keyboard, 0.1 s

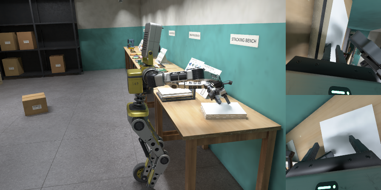R 643 584 1667, 52 83 17, -5 23 -97, 98. L 603 628 1709, 27 51 -82, -3 -84 -54, 16. Base. Camera 700, -1 30 95, 100 4 0

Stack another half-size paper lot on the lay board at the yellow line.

R> a2 r9 s5 k2 z2 L> a1 r13 w12 x16
